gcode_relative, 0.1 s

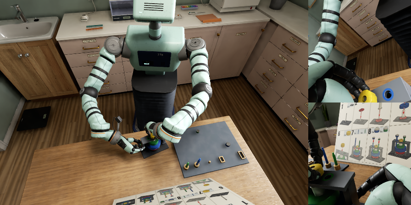R 607 -28 61, -37 73 -57, 89 45 0, 4, tips 13 27 104, 13 51 105, 5 38 53. L 581 21 117, -1 -1 -100, 64 77 -1, 19, tips 12 -22 104, 21 -54 106, 5 -53 105. Base. Camera 939 42 772, -64 -3 -77, -6 100 1

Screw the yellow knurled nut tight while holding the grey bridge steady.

T1 G91 G1 X0.0 Y-0.4 Z0.0 A0.0 B0.0 C0.0 S0.0
T2 G91 G1 X-0.1 Y-1.0 Z0.2 A-0.1 B-0.1 C-3.1 S3.9
T2 M100 (thumb) -1.4 5.4 1.4
T2 M100 (index) 0.9 -5.5 1.4
T2 M100 (middle) 0.0 -2.9 1.0
